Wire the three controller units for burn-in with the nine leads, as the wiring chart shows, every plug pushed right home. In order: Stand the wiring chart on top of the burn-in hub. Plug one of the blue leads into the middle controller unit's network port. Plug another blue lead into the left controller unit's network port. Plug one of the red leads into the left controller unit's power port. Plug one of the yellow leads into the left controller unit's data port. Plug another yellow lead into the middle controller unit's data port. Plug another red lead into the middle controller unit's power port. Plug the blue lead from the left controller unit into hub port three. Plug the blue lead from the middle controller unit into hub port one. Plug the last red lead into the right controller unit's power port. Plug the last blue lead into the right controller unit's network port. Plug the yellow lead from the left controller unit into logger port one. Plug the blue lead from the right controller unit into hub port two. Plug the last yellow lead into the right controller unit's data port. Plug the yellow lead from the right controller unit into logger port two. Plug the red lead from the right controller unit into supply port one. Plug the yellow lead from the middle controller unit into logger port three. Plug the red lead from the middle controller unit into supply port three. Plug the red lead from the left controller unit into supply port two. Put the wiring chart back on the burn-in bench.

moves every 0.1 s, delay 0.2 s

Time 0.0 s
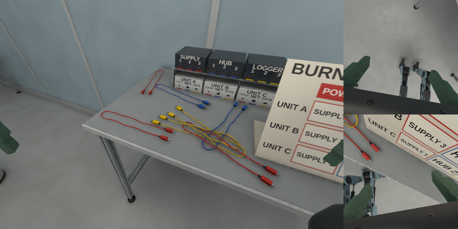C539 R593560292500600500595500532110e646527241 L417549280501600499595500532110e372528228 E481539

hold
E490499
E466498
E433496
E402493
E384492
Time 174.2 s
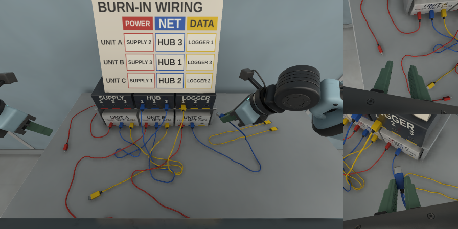C548 R541589324468587538576499565014e625554271 L403586310510595529594500466030e354541232 E500548

R458497489500513500500
R455498495500513500500e451502538
R454499498500512500500e448500535
R455500499500512500500e446501530
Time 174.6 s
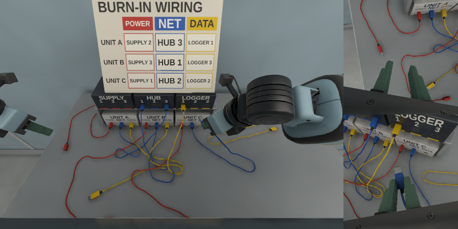C548 R521588318476586544588500547014e608556287 L403586310510595529594501466030e354541232 E500548

R457501501500512501500e445501524
R457500503500512501500
R460502509500512500500
R464504516501512500500
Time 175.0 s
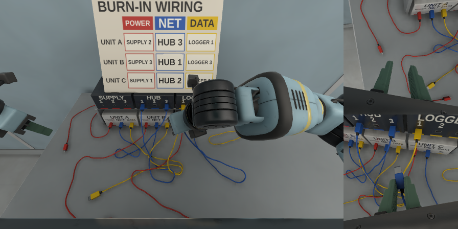C548 R503587318484587547595500533014e584555298 L403586310510595529594501466030e354541231 E500548

R469509523501512501500
R474513528500511501500
R479517528500510500500
R484519526501509500500e477503499
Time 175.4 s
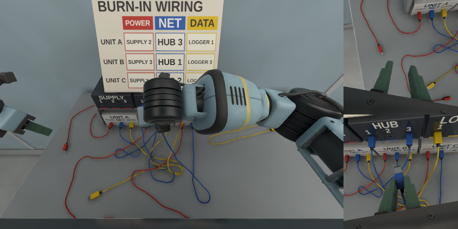C548 R488590326493587550599500514014e565557300 L403586310510595529594501466030e354541231 E500548

R491517522501507501500
R496513518500504501500
R499510513
R500505508500501500500
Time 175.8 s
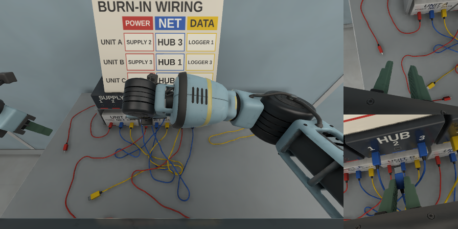C548 R482598337500586550600500501014e557559300 L403586310510595529594500466030e354541231 E500548

R500502504
hold
hold
hold
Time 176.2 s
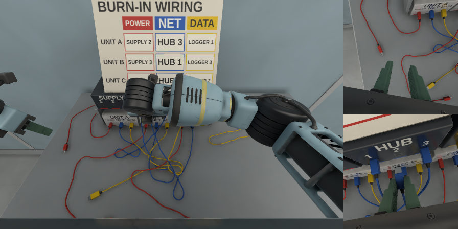C548 R482600340500587550600500500014e556559300 L403586310510595529594500466030e354541231 E500548

R501500502
R502500504
R503500507
R504500509
R503500510
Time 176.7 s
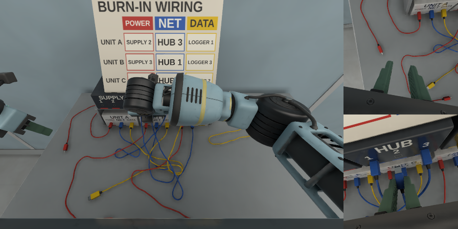C548 R482600341500587550600500500014e557559300 L403586310510595529594500466030e354541231 E500548

R501500510
R500499509
R500499508
R500500509
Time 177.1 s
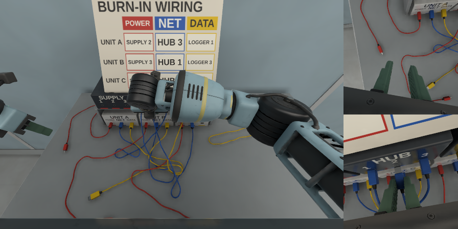C548 R483600346500587550600500500014e557559300 L403586310510595529594500466030e354541231 E500548

R500500511
R500500512501500500500
R500500513
R500500512
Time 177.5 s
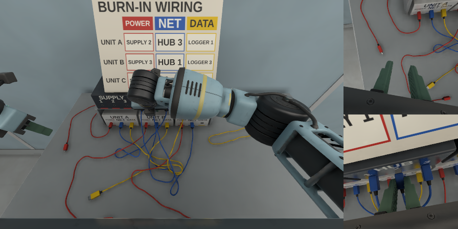C548 R483600349500587549600500500014e556558300 L403586310510595529594501466030e354541232 E500548

R501500512
hold
R501500512
hold
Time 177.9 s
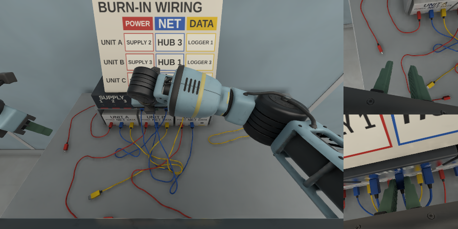C548 R483600349500588548600500500015e555558300 L403586310510595529594501466030e354541232 E500548

hold
R501501507
R501501504
R501501503
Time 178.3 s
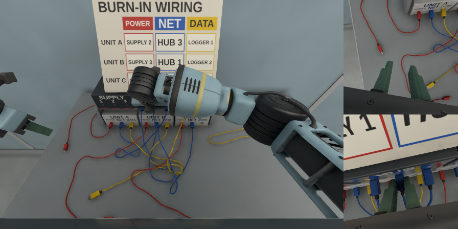C548 R483600350500588548600500500014e555558300 L403586310510595529594501466030e354541232 E500548

R501501503502500500514
hold
R500501502
R500500500500500500500
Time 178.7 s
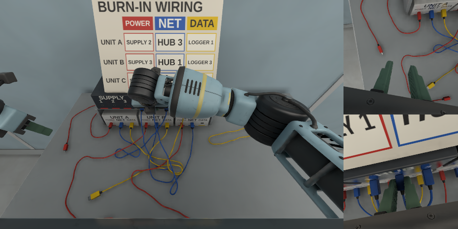C548 R484600350500587550600500500027e556559300 L403586310510595529594500466030e354541231 E500548

hold
hold
hold
R500496498500500500505
